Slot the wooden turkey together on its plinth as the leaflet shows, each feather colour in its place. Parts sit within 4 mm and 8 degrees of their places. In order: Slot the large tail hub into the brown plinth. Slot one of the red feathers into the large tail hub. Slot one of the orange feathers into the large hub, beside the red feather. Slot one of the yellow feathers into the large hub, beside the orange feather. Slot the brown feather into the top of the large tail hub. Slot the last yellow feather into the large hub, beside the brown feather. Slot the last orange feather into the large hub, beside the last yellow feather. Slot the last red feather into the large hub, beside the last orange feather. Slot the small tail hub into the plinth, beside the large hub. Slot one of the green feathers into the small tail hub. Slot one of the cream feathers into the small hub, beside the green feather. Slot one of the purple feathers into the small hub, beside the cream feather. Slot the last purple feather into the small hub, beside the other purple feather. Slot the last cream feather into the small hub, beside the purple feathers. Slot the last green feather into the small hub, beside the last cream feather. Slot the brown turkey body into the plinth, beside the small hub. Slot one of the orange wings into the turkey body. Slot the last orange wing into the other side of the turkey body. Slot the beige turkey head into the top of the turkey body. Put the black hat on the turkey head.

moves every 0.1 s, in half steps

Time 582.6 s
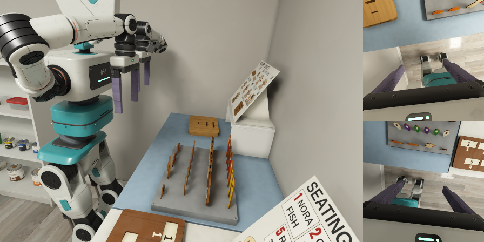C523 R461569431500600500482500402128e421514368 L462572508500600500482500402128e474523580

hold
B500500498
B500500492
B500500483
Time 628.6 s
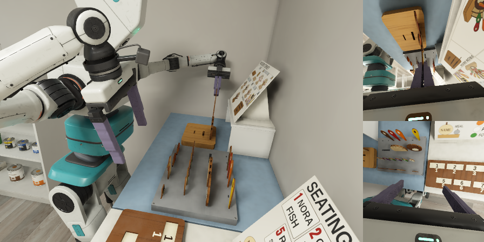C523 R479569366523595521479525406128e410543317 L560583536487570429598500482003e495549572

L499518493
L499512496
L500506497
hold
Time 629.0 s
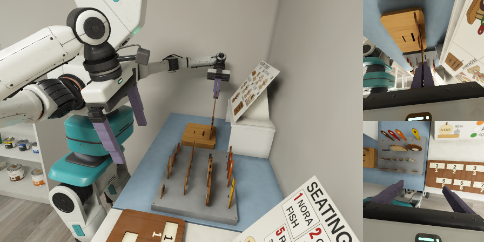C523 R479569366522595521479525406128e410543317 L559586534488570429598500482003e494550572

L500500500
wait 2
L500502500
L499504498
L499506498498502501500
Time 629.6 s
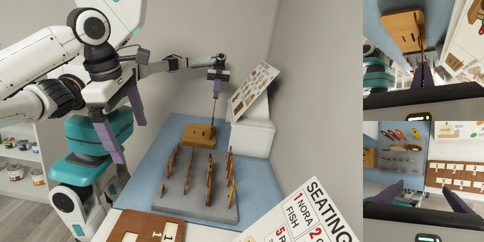C523 R479569366522595521479525406128e410543317 L559586534487569429598500482003e494550573

L500510497
L499512496500500500500
L499510496
L499510496
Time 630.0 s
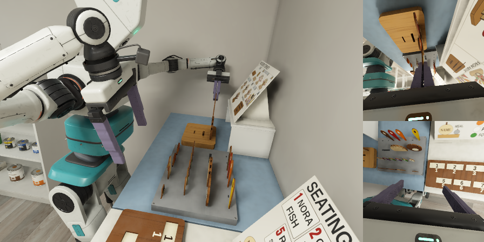C523 R479569366523595521479525406128e410543317 L559588533487569429598500482003e494551573

L499512496
L499510496
L499510496
L499510496
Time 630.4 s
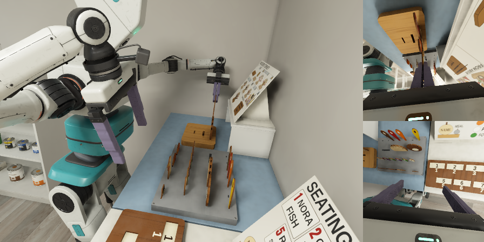C523 R479569366522595521479525406128e410543317 L559591532487569429598500482003e493551573

L499510496
L500510497
L500510497
hold
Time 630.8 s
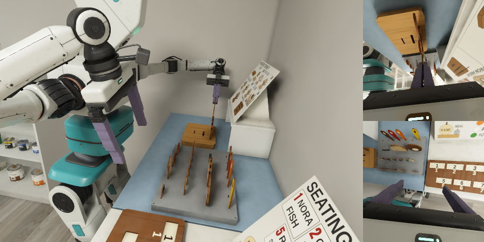C523 R479569366523595521479525406128e410543317 L559593532487569429598500482003e493552573

hold
L500502500500500500515
hold
hold
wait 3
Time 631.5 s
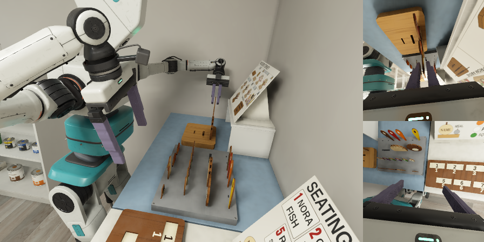C523 R479569366522595521479525406128e410543317 L559593532487569429598500482018e493552573

L500494506
L504480520
L507464533502500499500
L510456536504500499500e516474484
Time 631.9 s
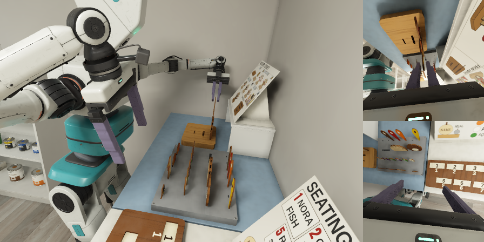C523 R479569366522595521479525406128e410543317 L560589536487569429598499482018e494551572

L509456526510500499500
L508462504512500498500
L508474472513500497500
L508488441514500498500
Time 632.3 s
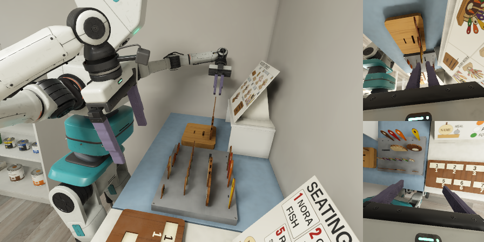C523 R479569366522595521479525406128e410543317 L561581537489575435598499482018e496546570

L506498417513500500500
L504508402512500498500
L503514395510500497500
L505518394509500498500
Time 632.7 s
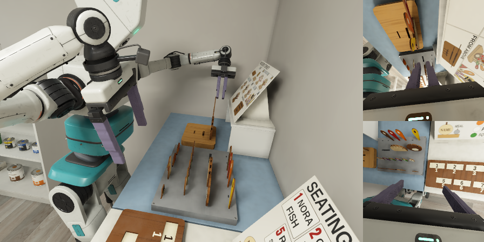C523 R479569366522595521479525406128e410543317 L562582516490581443598500482018e498545569

L508522394509500498500
L510526394509500498500e534490466
L512526396513498497500e538482458
L517522399520498496500
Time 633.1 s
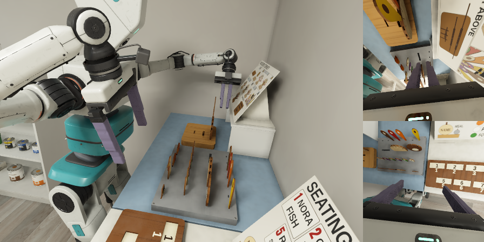C523 R479569366522595521479525405128e410543317 L564587493491586450598500482018e505543561

L518518401527500495500
L513508400529500494500
L503502398530500493500
L496502399532500494500
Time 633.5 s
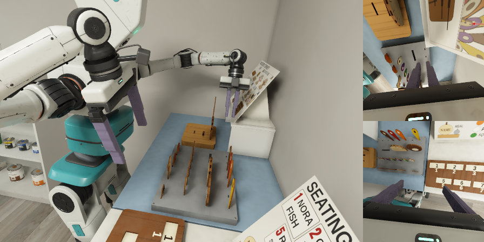C523 R479569366522595521479525405128e410543317 L566590471494595470598500482018e516537542

L494508400532498494500
L493520401529498494500
L492532407529500494500
L493548417527500495500
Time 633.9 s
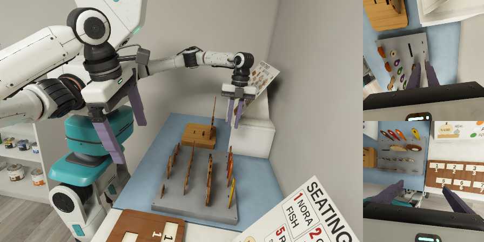C523 R479569366522595520479525405128e410543317 L565594449498600493599501483018e521533514

L494562431525500495500
L497572456519500495500
L498572479512500495500e500524453
L499564493506500498500
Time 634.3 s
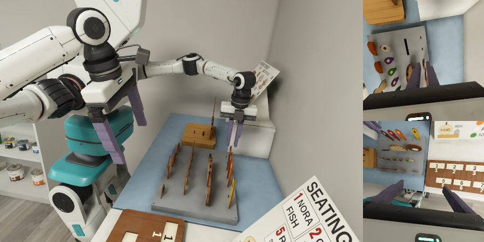C523 R479569366522595521479525405128e410543317 L563609439501600509599500483018e521538495

L500552497
L502540499
L500528500
L500516500
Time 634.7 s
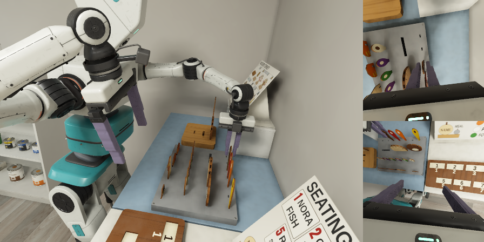C523 R479569366522595521479525406128e410543317 L563618438501600510599500483018e522542494

L500510500502500499500
hold
hold
hold
L501500502500500500482
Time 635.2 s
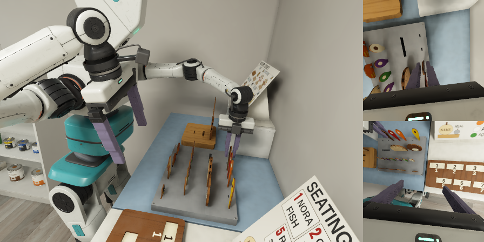C523 R479569366523595521479525406128e410543317 L563619438502599510599500483018e522543494

hold
L500500500
hold
hold
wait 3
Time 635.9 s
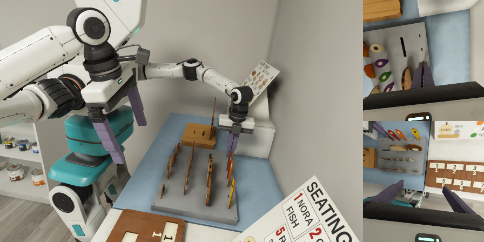C523 R479569366522595521479525406128e410543317 L563619438502599510599500483003e522543494

L500482500
L500464500
L500462506
L499468517
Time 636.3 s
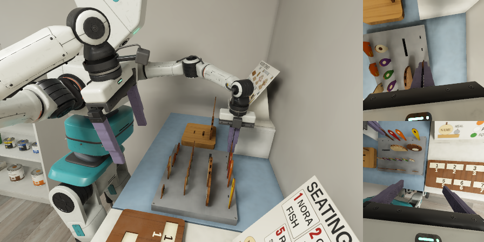C523 R479569366523595521479525406128e410543317 L563613439502599510599499483003e521540495

L497470539
L495466562
L492462583
L490462597
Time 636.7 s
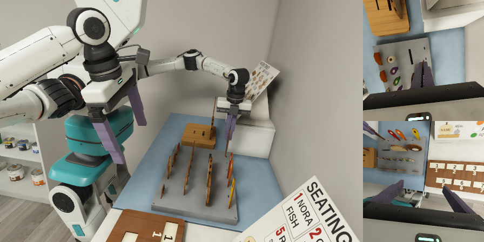C523 R479569366523595521479526406128e410543317 L562605454503599510599499483003e522534509

L490464603500500503500
L490466603
L490468603
L488468604e470484585
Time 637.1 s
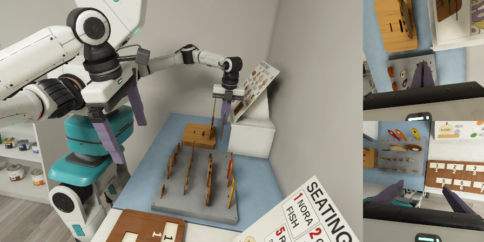C523 R479569366522595521479526406128e410543317 L560597477502600509599499483003e518531531

L488468604e466486581
L490466603e464492575
L491466601
L492464599
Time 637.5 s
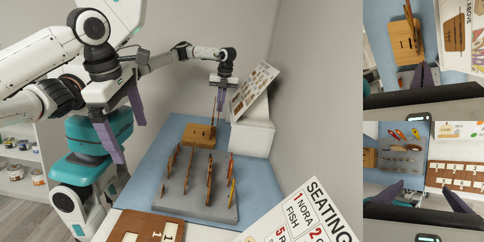C523 R479569366522595521479526406128e410543317 L558590500502600509599500483003e510529549

L492464593
L493468585
L494476570503502500500
L497486555
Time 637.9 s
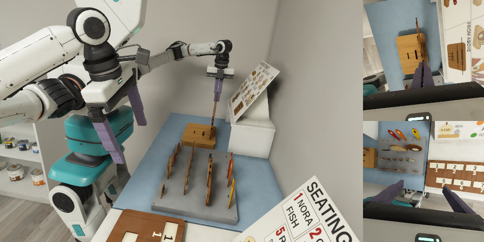C523 R479569366523595521479525406128e410543317 L557584517502600510598500482003e502530560

L498500535
L500512518
L501514507
L500510500
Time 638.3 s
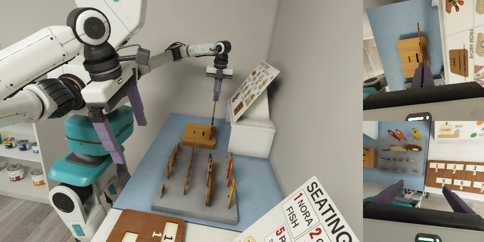C523 R479569366522595521479525406128e410543317 L557586521502599510598500482003e500532563

L499506498
L500504500
L500502500
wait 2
L500500500
L498502501
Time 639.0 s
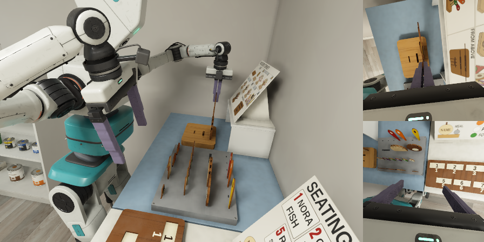C523 R479569366522595521479525406128e410543317 L557586520502599510598500482003e500532563

L500506503
L500508503498498501500
L500510500
L500512500500500500500
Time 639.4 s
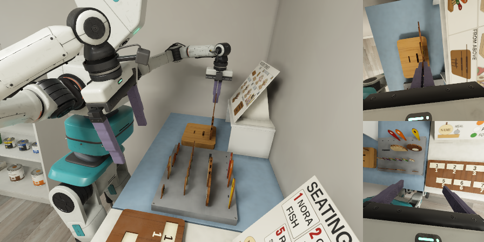C523 R479569366522595521479525406128e410543317 L557588521501600510599500483003e500533563

L500512500
L500512500
L500512500
L500510500e497498503
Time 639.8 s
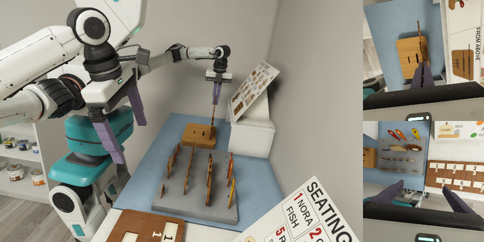C523 R479569366522595521479525406128e410543317 L557591521501599510598500483003e500534564

L500510500e497498503
L500510500e498500501
L500512500
L500508500
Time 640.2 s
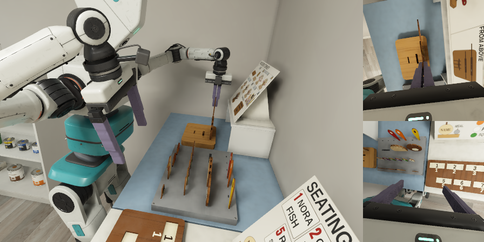C523 R479569366522595521479525406128e410543317 L557593521502599510598500482003e500534564

L500506500
hold
hold
L500502500500500500515
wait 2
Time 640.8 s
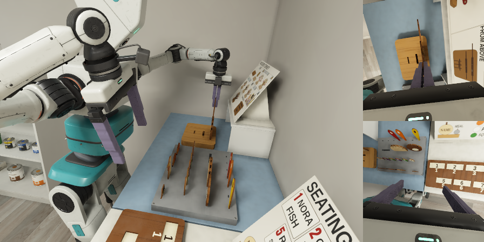C523 R479569366523595521479525406128e410543317 L557594521502599510598500482003e500534564

hold
hold
hold
L499490498
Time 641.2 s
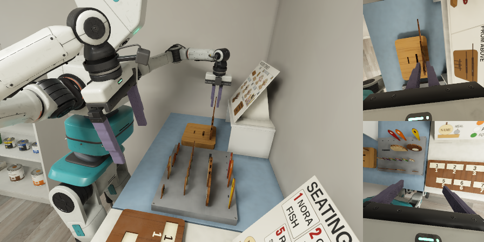C523 R479569366522595521479525406128e410543317 L557594521502599510598500482018e500534564

L499470496
L499450490
L499436480498500501500
L499436462496500501500
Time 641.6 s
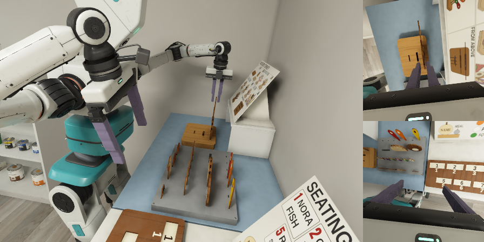C523 R479569366523595521479525406128e410543317 L556584518501600509598500483018e501531562

L497450437494500500500
L496470414493500501500
L496490399491500502500e527478451
L495508392488500502500e528484450
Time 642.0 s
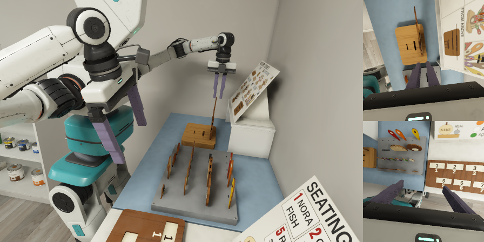C523 R479569366522595521479525405128e410543317 L556577501501600504598500482018e506525553

L495520389486500502500
L497528390484500503500
L498532392484500503500
L498534392484500503500
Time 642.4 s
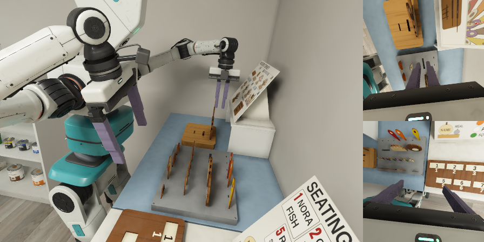C523 R479569366522595521479525405128e410543317 L554582477499600494598500483018e513526541

L499536391483500501500
L501538392481500503500e524516451
L502536391479500502500e521518454
L507532390473498502500e521528459
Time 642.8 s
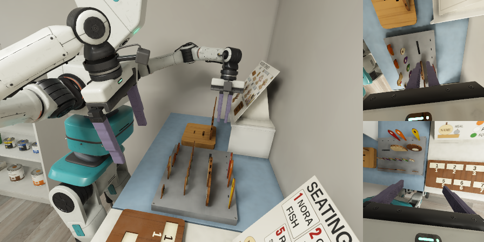C523 R479569366523595521479525405128e410543317 L554590453496598481598501482018e518530530

L510528387469500503500e519538463
L510526387467500504500e517540462
L507524387467500504500
L506520386471500503500
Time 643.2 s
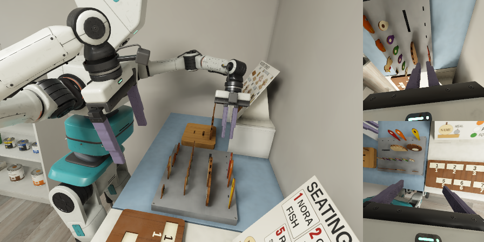C523 R479569366522595521479525406128e410543317 L555596428492591459598501483018e522538520

L502522388479500502500
L499526391483498501500
L498526392484498500500
L499526396487500500500
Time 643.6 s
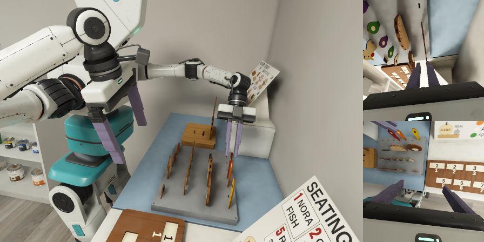C523 R479569366522595521479525405128e410543317 L555601403490585447599501483018e524546504

L499526406492500499500
L498526420492498499500
L497522437
L501522457496500498500
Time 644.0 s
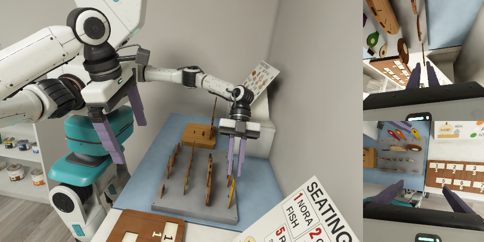C523 R479569366522595521479525405128e410543317 L554607385489581443599501483018e521551488

L502528477
L501534492
L502534499
L500528500
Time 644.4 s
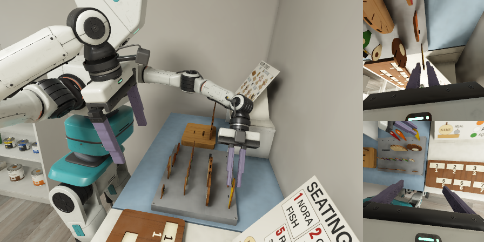C523 R479569366522595521479525406128e410543317 L554613382490581442598500483018e519555484

L501518502
L501508502
hold
L500500500
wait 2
L500500500500500500482
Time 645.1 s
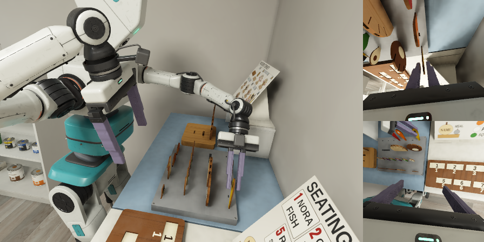C523 R479569366522595521479525406128e410543317 L554616382490581442599500483018e519557484

hold
hold
hold
hold
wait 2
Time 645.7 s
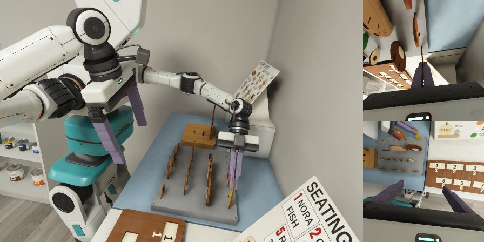C523 R479569366522595521479525406128e410543317 L554616382490581442599500483003e519557484

hold
L500482500
L498466501
L498464507
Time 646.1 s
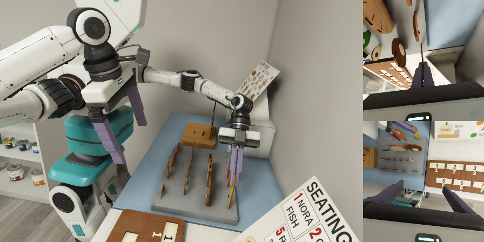C523 R479569366522595521479525406128e410543317 L554611383490581442599500483003e520555485

L499472517503500500500
L499478540
L498482562503500500500e517474570
L496480585503500500500e516472591
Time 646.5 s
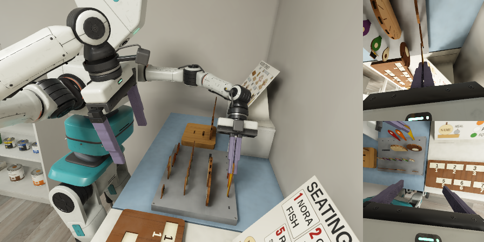C523 R479569366523595521479526406128e410543317 L553606393491582444599499483003e522550494

L494478599
L494478605504502502500
L495480606506502500500
L495482606508502501500
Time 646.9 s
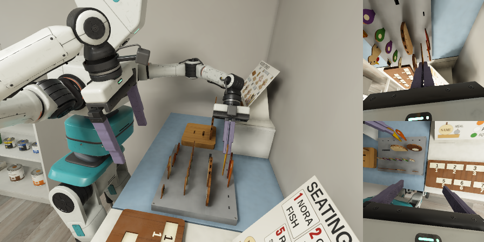C523 R479569366523595521479526406128e410544317 L552602416491584446599499483003e524546516

L495480606510502499500
L495480606513502500500
L498480609517500499500
L499480611521500498500e479466552
